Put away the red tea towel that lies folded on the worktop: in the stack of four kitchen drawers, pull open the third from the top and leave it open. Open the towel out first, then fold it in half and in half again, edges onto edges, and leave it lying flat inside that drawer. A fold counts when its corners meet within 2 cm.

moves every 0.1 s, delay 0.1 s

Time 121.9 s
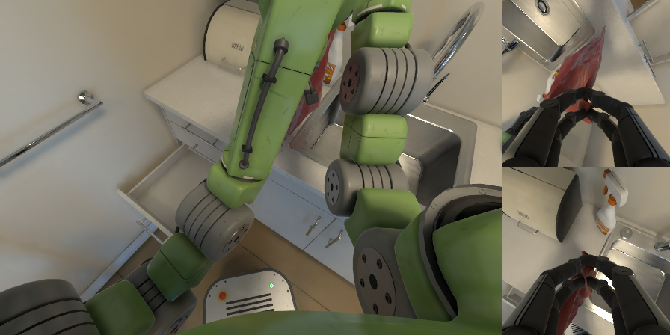C557 R551556401502590543599504489000t519498647i518506648m482506647r482490646e547549314 L517560343512573567405529485000t518503647i518495648m482494647r482508647e484580271

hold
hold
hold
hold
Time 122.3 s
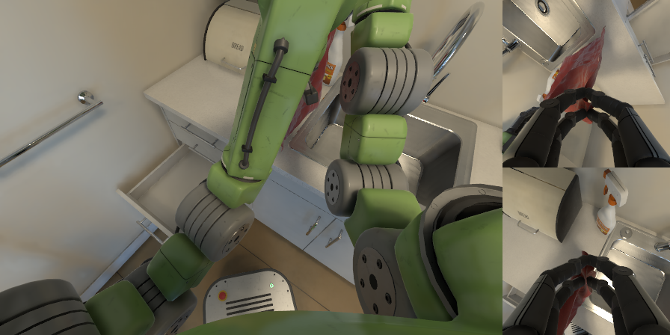C557 R551556401502590543599504489000t519498647i518506648m482506647r482490646e547549314 L517560343512573567405529485000t518503647i518495648m482494647r482508647e484580271

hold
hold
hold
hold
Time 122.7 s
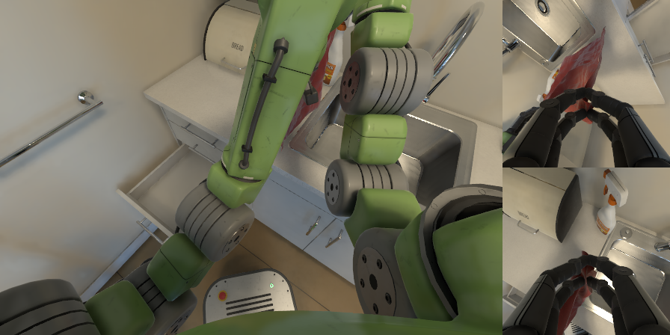C557 R551556401502590543599504489000t519498647i518506648m482506647r482490646e547549314 L517560343512573567405529485000t518503647i518495648m482494647r482508647e484580271

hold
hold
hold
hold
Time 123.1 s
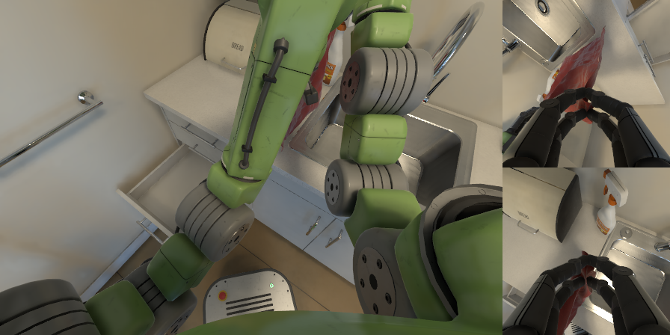C557 R551556401502590543599504489000t519498647i518506648m482506647r482490646e547549314 L517560343512573567405529485000t518503647i518495648m482494647r482508647e484580271

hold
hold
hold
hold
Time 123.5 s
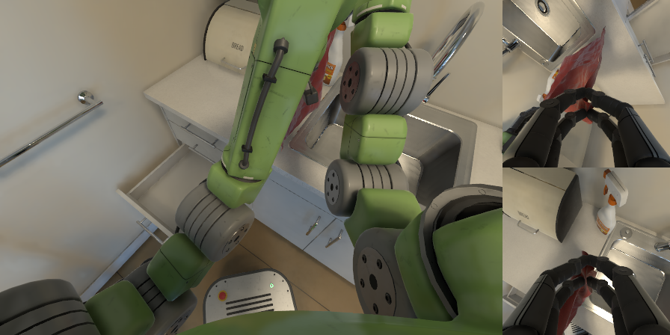C557 R551556401502590543599504489000t519498647i518506648m482506647r482490646e547549314 L517560343512573567405529485000t518503647i518495648m482494647r482508647e484580271

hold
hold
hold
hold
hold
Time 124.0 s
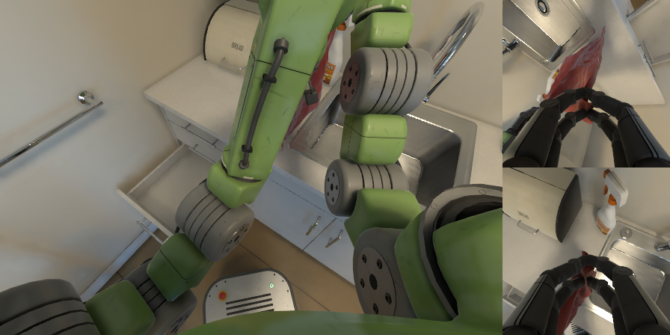C557 R551556401502590543599504489000t519498647i518506648m482506647r482490646e547549314 L517560343512573567405529485000t518503647i518495648m482494647r482508647e484580271

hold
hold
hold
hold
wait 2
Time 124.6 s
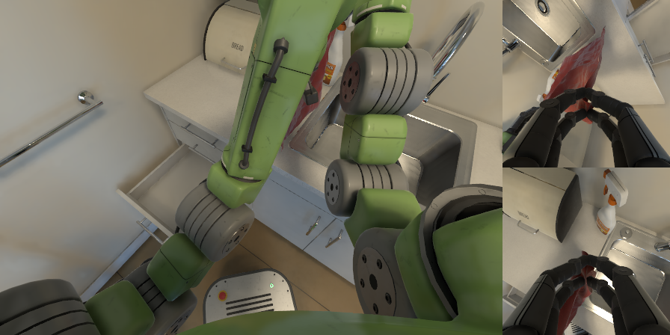C557 R551556401502590543599504489000t519498647i518506648m482506647r482490646e547549314 L517560343512573567405529485000t518503647i518495648m482494647r482508647e484580271

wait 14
R497503500 L496503500499500499500
R493508503 L492508502498501498500e489504501
R487518507501499501500 L486518507496502497500e481507502
R481525511 L480526511493502496500e477510504
R476530514501499500500 L475530515491502498500
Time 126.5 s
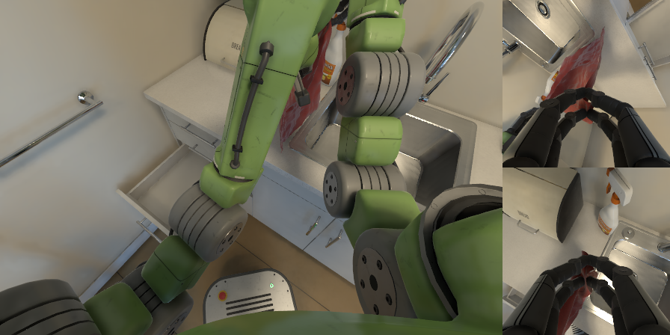C557 R549559403501590544599504489000t519498647i518506648m482506647r482490646e546551316 L514563345515575564406531486000t518503647i518495648m482494647r482508647e479581272

R472529517502499500500 L472529517490502500500
R471530517503499499500 L471529518490501503500
R471530517504498499500 L471529518489501504500
R471530517504498499500 L471529518489501505500
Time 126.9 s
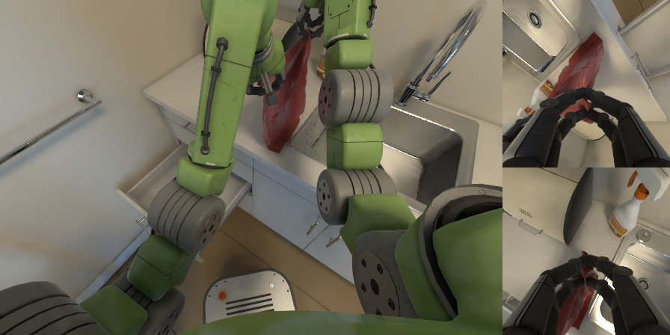C557 R539571410501589545599504491000t519498647i518506648m482506647r482490646e541561319 L504575351517583553406529484000t518503647i518495648m482494647r482508647e471582274

R471530517503498499500 L471529518489501505500
R470530517503498499500 L470529519490500505500
R470529517504498499500 L470528519490500504500e488496515
R471528517506498500500 L470527518492501504500e488494513
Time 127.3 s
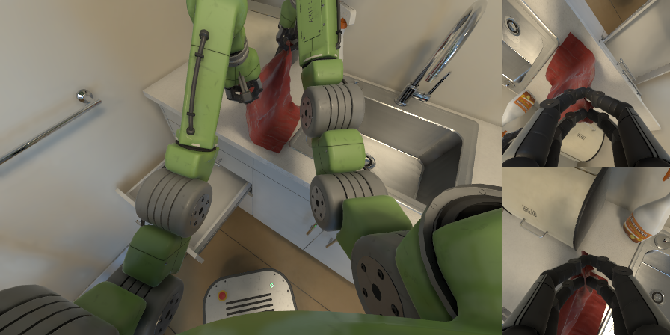C557 R528582417501587549600503493000t519498647i518506648m482506647r482490646e535569322 L494586358512591541404521481000t518503647i518495648m482494647r482508647e466581280

R471527516507498500500 L470526518493501504500
R471527516507499501500 L471526518494501504500
R471524516507499501500 L472524518495501504500
R472523516508498501500 L472524518496501503500e490502516
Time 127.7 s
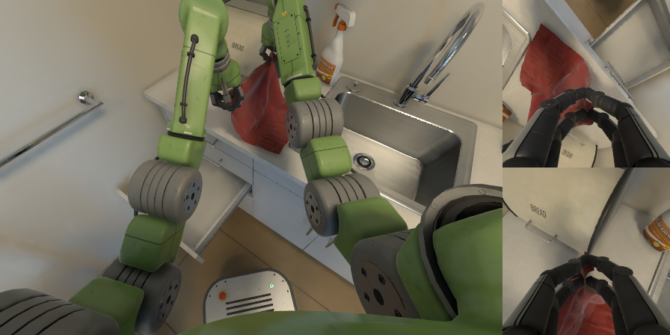C557 R516595424500584555600503496000t519498647i518506648m482506647r482490646e529578322 L482599366507595529403513480000t518503647i518495648m482494647r482508647e461581286

R473523516509498502500 L472523518496501503500
R473523515510498502500 L471522518497501503500
R472523515510498502500 L471522518498501503500
R472523516510498502500 L472523517498501503500
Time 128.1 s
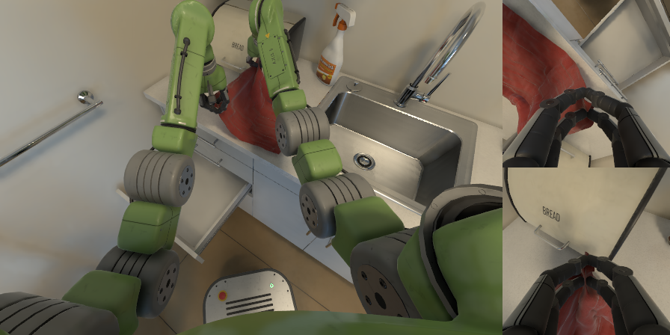C557 R504606433497576565600505499000t519498647i518506648m482506647r482490646e525585322 L469610375503598521402507481000t518503647i518495648m482494647r482508647e457582292

R472522516509498502500 L472522517497501503500
R474521515509498502500 L473521517497501503500
R476520514509498502500 L475520516498500503500
R483515510507498502500 L481515512499500502500
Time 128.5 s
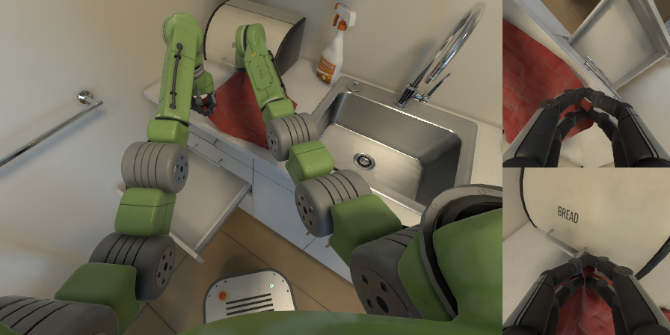C557 R493615439493569572600508502000t519498647i518506648m482506647r482490646e520588322 L458619381500599517402503482000t518503647i518495648m482494647r482508647e453583299

R489508506505499501500 L488508507
R495503501 L495502502500500501500
R499500499
L501499498
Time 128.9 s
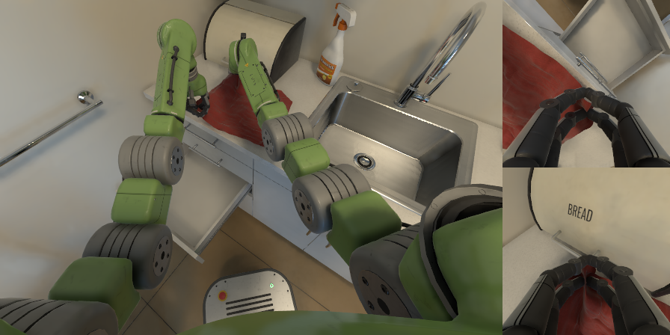C557 R486621444491562578599509505000t519498647i518506648m482506647r482490646e518588322 L451624386498599515402500482000t518503647i518495648m482494647r482508647e450583302

hold
hold
hold
R501499497 L501499498
R502499497
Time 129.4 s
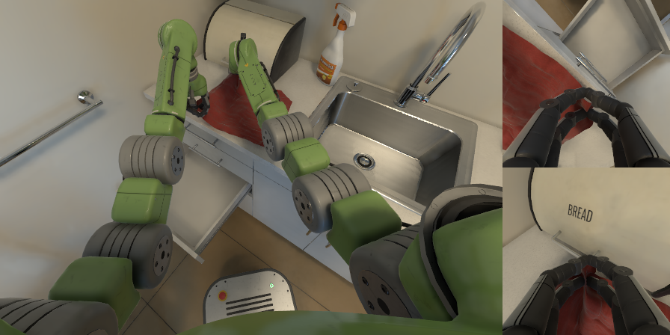C557 R486621444491562578599509505000t519498647i518506648m482506647r482490646e518588322 L451625386497599515402500482000t518503647i518495648m482494647r482508647e450583302

L501499498
hold
hold
R500498498
hold
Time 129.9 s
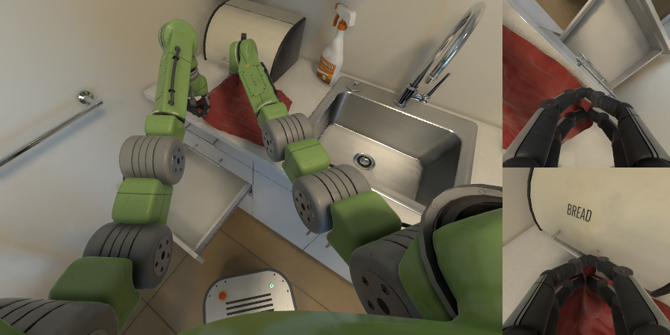C557 R487621444491562578599509505000t519498647i518506648m482506647r482490646e518589322 L452625386497599515402500482000t518503647i518495648m482494647r482508647e451583302

hold
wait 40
R500500497 L499500498499502500500
R498502496499500499500 L497501497498504500500
R496505494498499497500 L493504496496506500500
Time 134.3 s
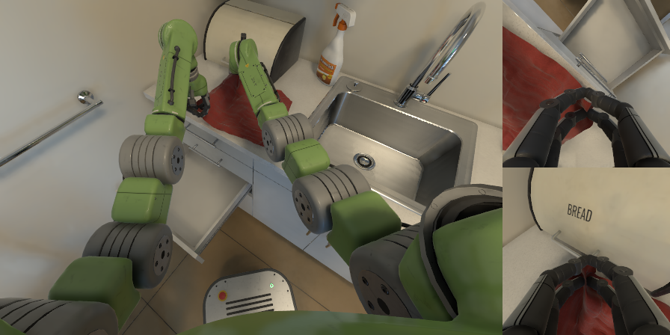C557 R486621444491562578599509505000t519498647i518506648m482506647r482490646e518589322 L451625386498599514401500484000t518503647i518495648m482494647r482508647e450583302

R493506493498499496500 L491506495494509500500
R492510492498500495500 L489508494492511499500
R492510492498500495500 L488507494492512499500
R495511492498500496500 L492509495494509500500
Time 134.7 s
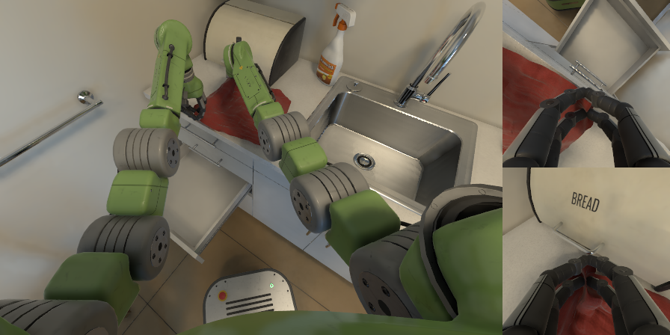C557 R484624442494565576600503505000t519498647i518506648m482506647r482490646e516588322 L447628384499600505400500497000t518503647i518495648m482494647r482508647e448580304

R499511494498499497500 L499510496496506500500
R502512495 L505512497498503500500
R505511496 L508511498
R505511496 L508511498
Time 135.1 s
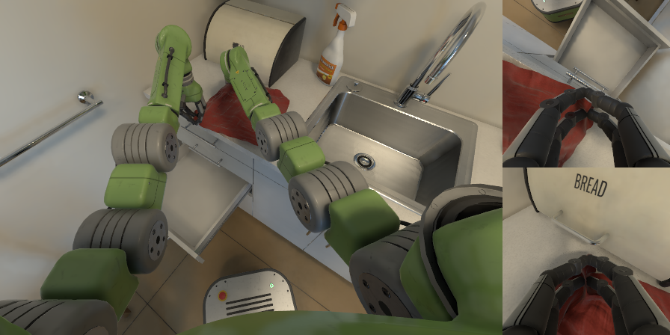C557 R483629440496567574600500506000t519498647i518506648m482506647r482490646e515587321 L447632383500600499400500505000t518503647i518495648m482494647r482508647e448579307

R505509497 L507508499
L504505498
hold
Rt500533476
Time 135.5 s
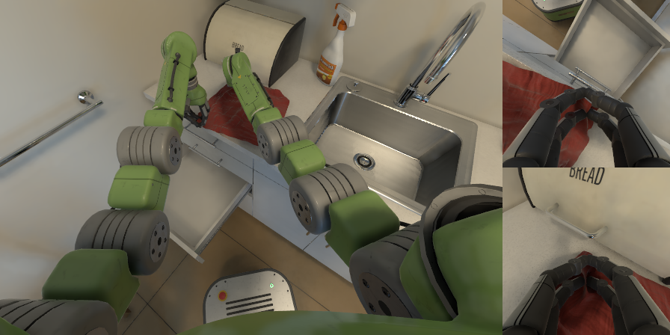C557 R484632440496567574600500506000t519498647i518506648m482506647r482490646e516590321 L449635384500600500400500505000t518503647i518495648m482495647r482508647e449581307

R501500498
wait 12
Rt500532477i500452460m500457465r500544467 Lt500468477i500547461m500544464r500455465
Rt500521486i500465476m500468479r500533480 Lt500478486i500534476m500532478r500467479
Rt500503496i500489492m500490494r500513494 Lt500496496i500511493m500510494r500488494
Rt500492500i500504498m500504500r500499500 Lt500507500i500496499m500495500r500502500
Ri500505499m500505500 Lt500507500i500495499m500495500r500503500
Rm500505500 Lm500495500r500504500
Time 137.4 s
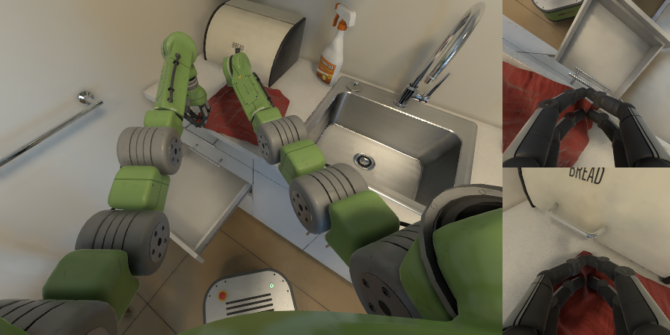C557 R484633440496567574600500506000t519494646i518507647m482507646r482491646e516590321 L449635384500600500400500505000t518506646i518494647m482493647r482508646e449582307

Rm500505500r500498500 Lt500502500m500496500
Rr500498501 Li500498500r500503500
Rt500496500i500504500m500507501r500494501 Lt500503500i500496500m500495500r500505500
L498499499m500497500r500505500
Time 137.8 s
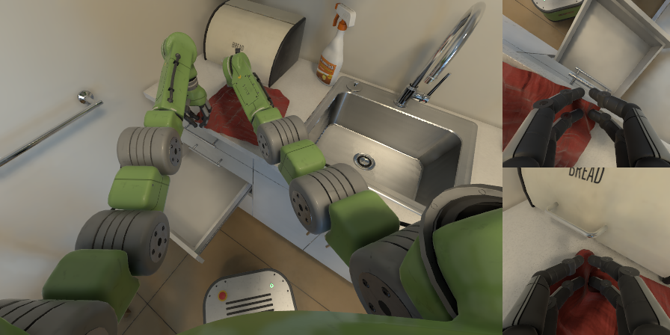C557 R484633440496567574600500506005t519490647i518511647m482511646r482490646e516590321 L449636384500600500400500505005t518511647i518490647m482488646r482511646e449582306

Rt500496500i500504500m500506501r500493501 L497499499t500504500i500496500m500497500r500505500
Rt500496500i500504500m500507500r500492500 L496499499t500504500i500496500m500497500r500504500
Ri500504500m500507500r500493500 L496499499t500504500i500496500m500497500
R501500498t500495500i500505500m500508500r500491500 L496499499t500505500i500495500m500495500r500504501
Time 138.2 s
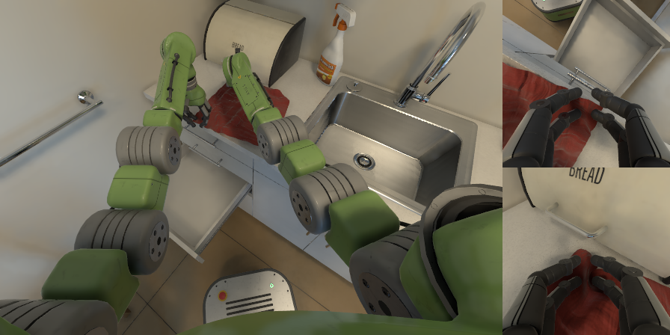C557 R484633440496567574600500506014t519485647i518515647m482517647r482484647e516590321 L448636384500600500400500505014t518515647i518485647m482485646r482516646e448581307

Ri500504500m500507500r500493500 L497499499i500496500
Rt500495500i500505500m500508500r500491500 L497499499t500505500i500494500m500495500r500505500
Rt500496500i500504500m500507500 L496499499t500503500i500496500r500504500
Rt500494500i500506500m500508500r500491500 L496500499t500505500i500494500m500494500r500507500
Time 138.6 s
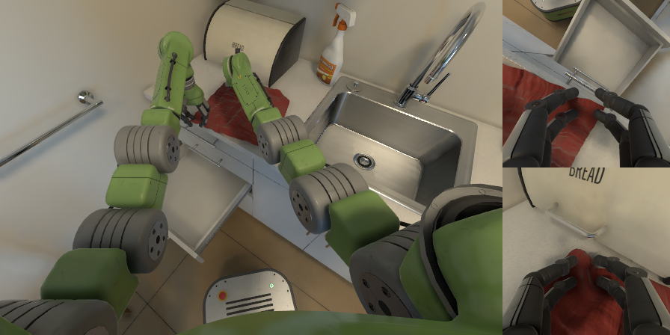C557 R484633440496567574600500506024t519480647i518520647m482524646r482476646e516590321 L447635384500600500400500505024t518521647i518480647m482480646r482520647e447581307

Ri500505500m500507500 L496500499t500503500i500497500m500497500r500504500
Rt500494500i500506500m500508500r500492500 L496499499t500506500i500494500m500494500r500506500
Ri500505500r500493501 L496499499i500495500m500494500
Rt500495500i500506500m500507501r500492501 L497499499m500496500
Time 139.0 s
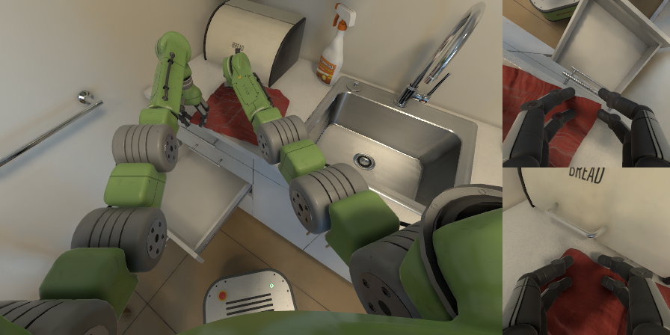C557 R484633440496567574600500506035t519474647i518525647m482531646r482469646e516590321 L445636385500600500400500505033t518525647i518476647m482476646r482525646e447581307

Rt500495500i500505500m500506501 L497499498
L498499498
R501498498 L499498498
R501495496m500502500r500499500 L500493499
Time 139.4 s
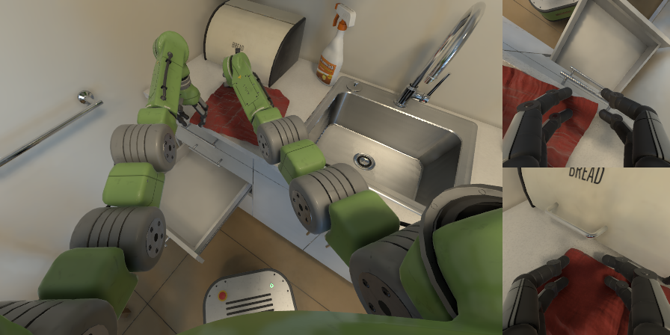C557 R484633440496567574600500506049t519467647i518532647m482537646r482463647e516590321 L444635385500600500400500505042t518529647i518471647m482471646r482529647e446581308

R501488495m500500501 L500486498
R502478492m500496500r500504500 L499475498
R504471490500502500500m500495500r500505500 L501468496501502500500
R510470486499504500500 L507465492502505500500
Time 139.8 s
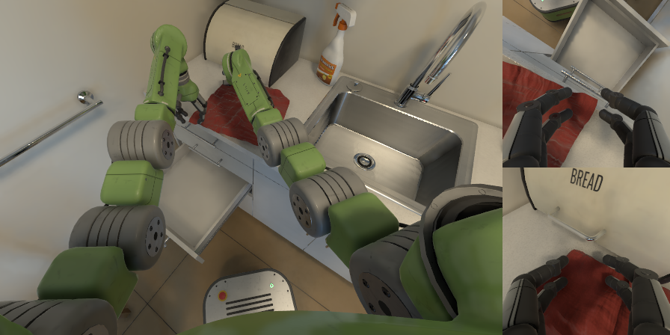C557 R485629438496567574600500506050t519467647i518532647m482537647r482462647e516591319 L443630385500600500400500505042t518529647i518471647m482471646r482529647e446577307

R518471485497507501500e501499500 L515469488504509499500e506498491
R527476483494511501500e505498500 L523476484505513498500e508509485
R534479482493514501500m500499500 L529482481506516497500
R537482481492516501500 L533484479507517497500
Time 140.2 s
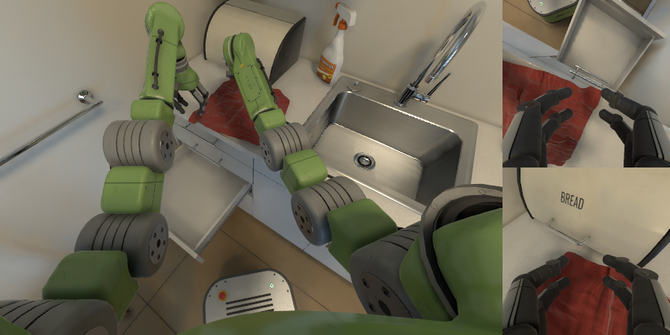C557 R491617433502570572600501497050t519467647i518533647m482534647r482466647e517592318 L449618382501600505401501516042t518529647i518471647m482471646r482529647e448576303

R537482481492517502500 L533485478507518497500
R537483481492517502500 L533485478507518498500
R536483482492516501500 L532486480506517498500
R531485485493513501500 L529488483505515497500
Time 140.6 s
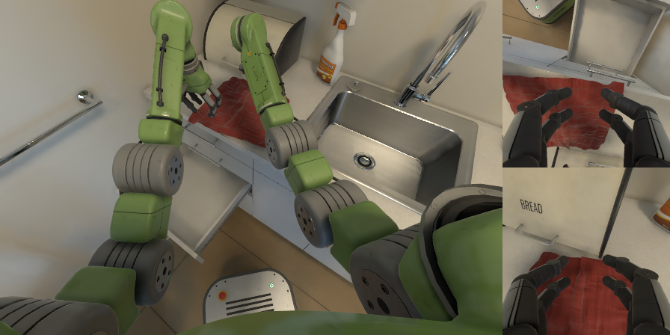C557 R504611427513576563597502477050t519467647i518533647m482533647r482466647e521590318 L460612375507599514407501537042t518529647i518471647m482471646r482529647e452581294

R525488488494511500500e504490503 L523490486504513497500e506501487
R517492491496508500500 L516494489503509498500e503499491
R510494494497505500500 L509496493502505499500
L504498496
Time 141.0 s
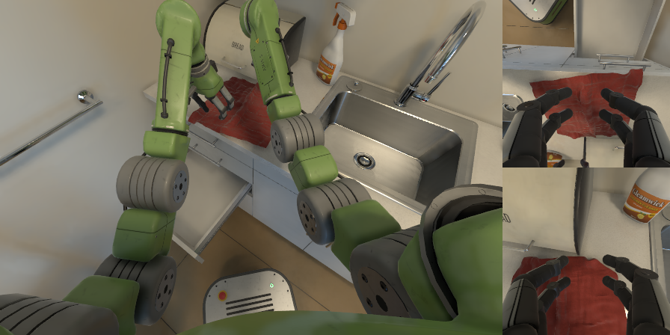C557 R517606421523582553592501460050t519467647i518533647m482533647r482466647e523586320 L472607368513597520417500556042t518529647i518471647m482471646r482529647e455582288

hold
hold
hold
hold
R500500498500498500500t500501500i500498500m500499500r500501500
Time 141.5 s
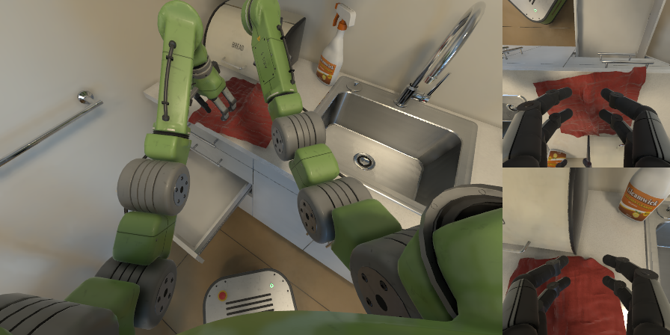C557 R518606420524583551591500458050t519467647i518533647m482533647r482466647e523585320 L473607368514597520418500557042t518529647i518471647m482471646r482529647e455583287

R501501498499496500500m500498500r500502500
R501504498498493500500t500509498i500487497m500487497r500513497
R501506497497489500500t500502500i500497500m500498500r500502500
R501509496496486500500t500506499i500492498m500492498r500508498
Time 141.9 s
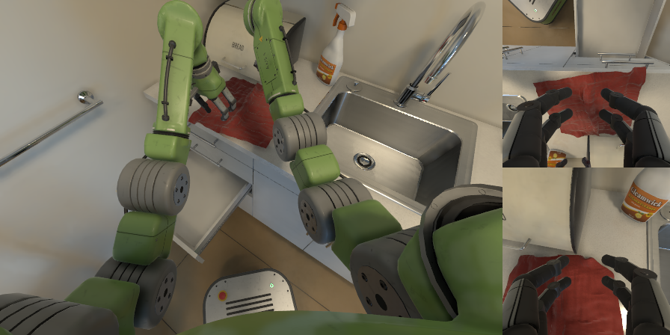C557 R518607420521583551593499463044t519469646i518529646m482530646r482470646e524586320 L473607368514597520418500557042t518529647i518471647m482471646r482529647e455583287

R501510496495483499500t500499501i500504501m500503501r500497501
R501511497494482499500
R501511497494482500500
R501511497494482500500
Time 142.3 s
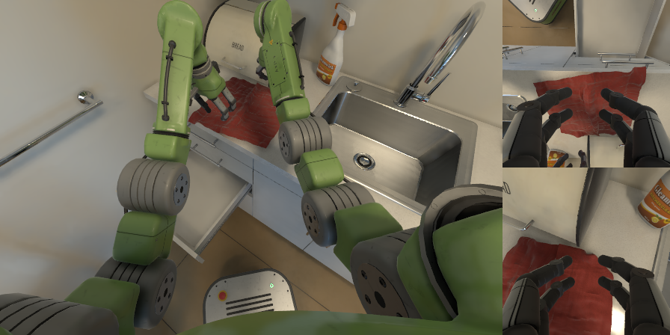C557 R518611419511587549599497485039t519472646i518527646m482527646r482472646e528588320 L473607368514597520418500557042t518529647i518471647m482471646r482529647e455583287

R501511496495482500500
R501511496495482500500
R501511496495483500500
R501511497494482500500
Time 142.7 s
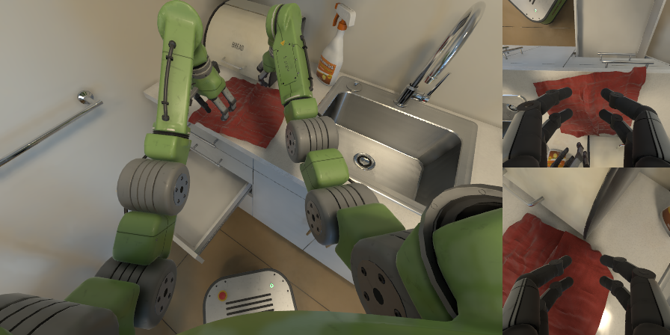C557 R518616418499590543599496511041t519471647i518528646m482528646r482471646e532588320 L473607368514597520418500557042t518529647i518471647m482471646r482529647e455583287

R500511497494482500500
R501511497495482500500
R500510497495483500500
R501509497495485499500
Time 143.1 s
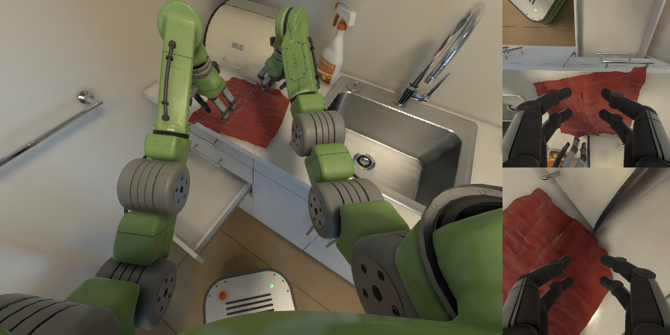C557 R518621417489593534593498536041t519471647i518529646m482529646r482471646e535585322 L473607368514597520418500557042t518529647i518471647m482471646r482529647e455583287

R501507497496487499500
R500506497497490500500
R500502498499494500500
R499501498
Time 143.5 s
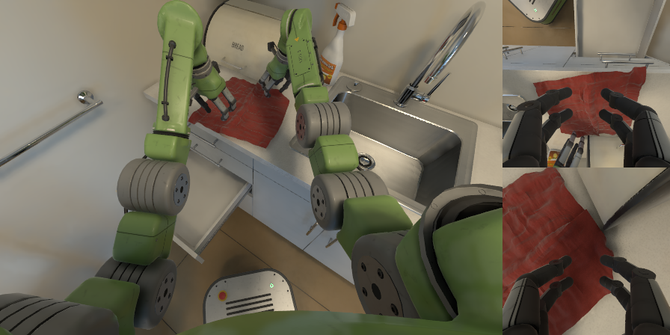C557 R518625417485595526586499552041t519471647i518529646m482529646r482471646e536581325 L473607368514597520418500557042t518529647i518471647m482471646r482529647e455583287

R500499498500499500500
hold
hold
hold
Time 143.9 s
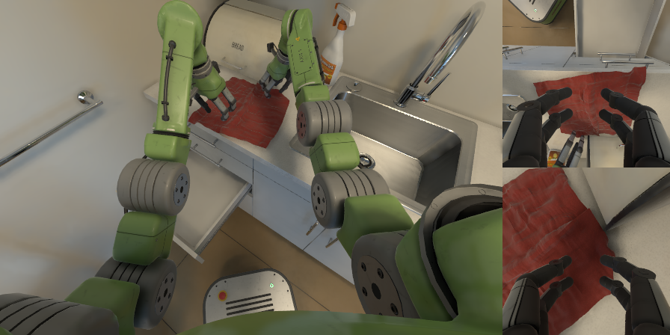C557 R518625417484595525583500555041t519471647i518529646m482529646r482471646e537581325 L473607368514597520418500557042t518529647i518471647m482471646r482529647e455583287

hold
R499499498
hold
hold
R499499498
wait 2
R500502498
R500506498
R500512498
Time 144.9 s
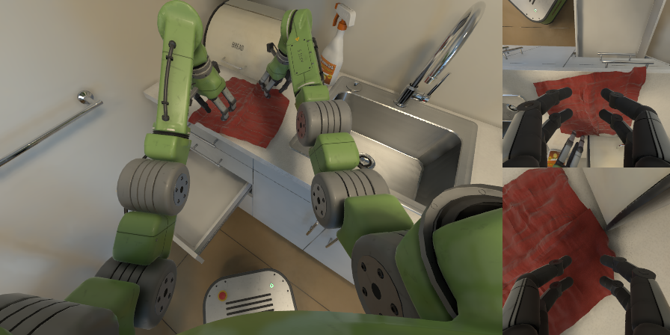C557 R518626417484595525584500555041t519471647i518529646m482529646r482471646e536581325 L473607368514597520418500557042t518529647i518471647m482471646r482529647e455583287

R499515498
R499515498
R499511498
R500508498
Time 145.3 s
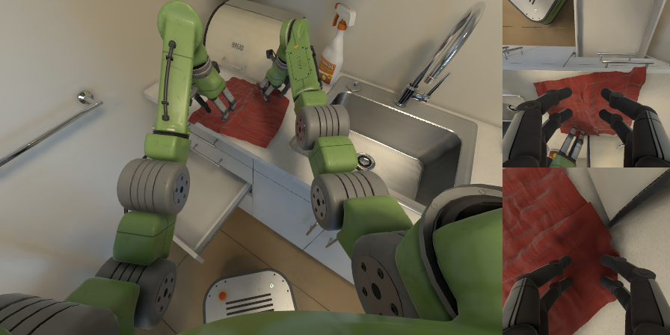C557 R518632417484596525584500555041t519471647i518529646m482529646r482471646e536584325 L473607368514597520418500557042t518529647i518471647m482471646r482529647e455583287

R500507498
hold
hold
hold
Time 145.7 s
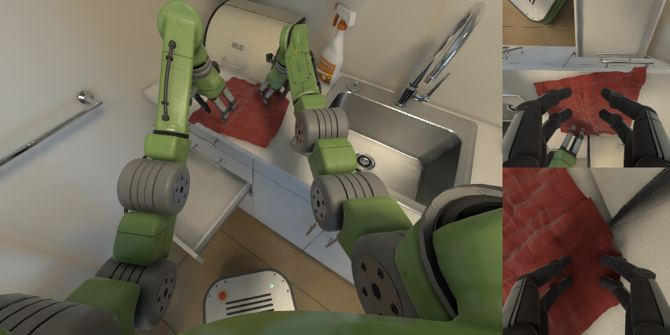C557 R518634417484595525584500555041t519471647i518529646m482528646r482471646e536586325 L473607368514597520418500557042t518529647i518471647m482471646r482529647e455583287

hold
R500502498t500503500i500498500m500498500r500502500
Rt500505500i500495500m500496500r500504500 L500499499
Rt500505500
Rt500505500i500495500m500496500r500504500
Rt500505500i500495500m500496500r500504500
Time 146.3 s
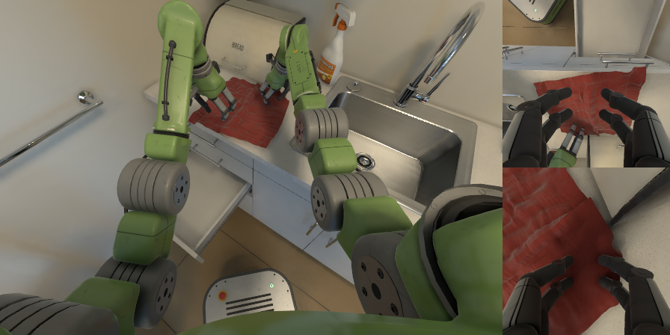C557 R518634417484595525584500555033t519476647i518525646m482526646r482473646e537586325 L473607368514597520418500557042t518529647i518471647m482471646r482529647e455583288

Rt500505500i500495500m500496500r500504500
Rt500505500i500495500m500496500r500504500
Rt500505500i500495500m500496500r500504500
Rt500505500i500495500m500496500r500504500
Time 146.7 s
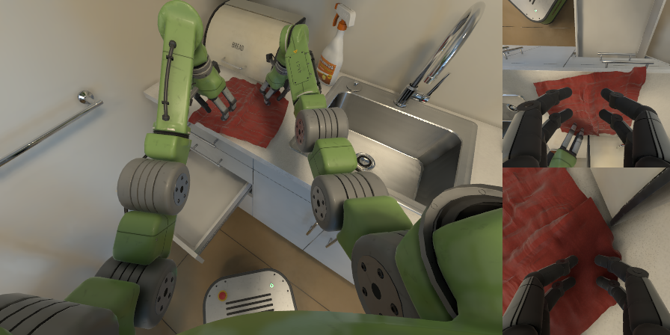C557 R518634417484595525584500555022t519482647i518520646m482523646r482475646e537585325 L473607368514597520418500557042t518529647i518471647m482471646r482529647e455583288

Rt500505500i500495500m500496500r500504500
Rt500505500i500495500m500496500r500504500
Rt500505500i500495500m500496500r500504500
Rt500505500i500495500r500504500
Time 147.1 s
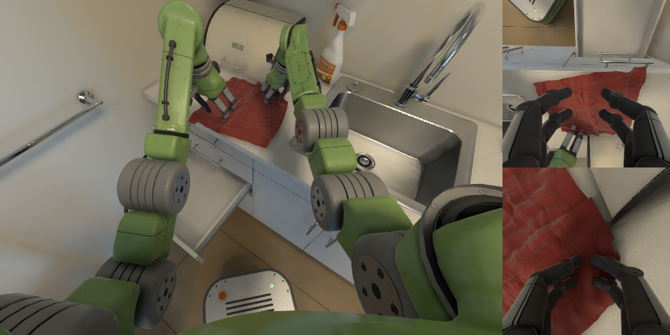C557 R518634417484595525584500555010t519488647i518514646m482519646r482478646e537585325 L473607368514597520418500557042t518529647i518471647m482471646r482529647e455583288

Rt500505500i500495500m500496500r500504500
Rt500505500i500495500r500504500
Rt500505500i500495500m500496500r500504500
Rt500505500i500495500m500496501r500504501
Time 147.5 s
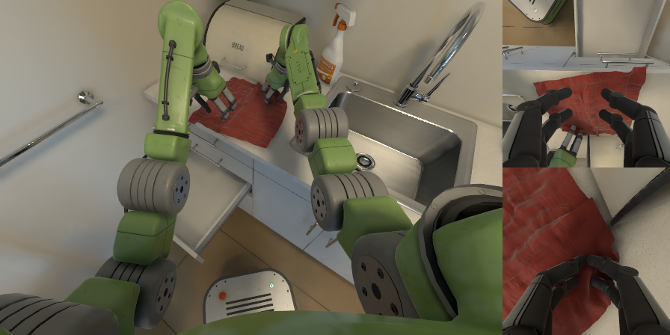C557 R518634417484595525584500555000t519494647i518509647m482515646r482480646e537585325 L473607368514597520418500557042t518529647i518471647m482471646r482529647e455583288

Rt500505499i500494499r500504500
Ri500492499m500496500r500505500
Rm500495500r500506500
Rm500495500r500505500
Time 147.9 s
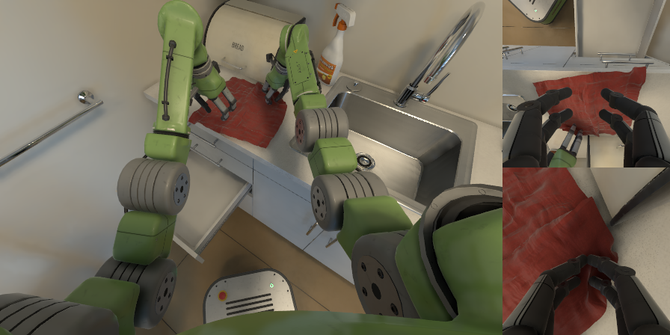C557 R518634417484595525584500555000t519496648i518508648m482511647r482483647e537585325 L473607368514597520418500557042t518529647i518471647m482471646r482529647e455583288

Rm500495500r500505500
Rm500495500r500506500
R500502498m500495500
Rm500495500r500506500
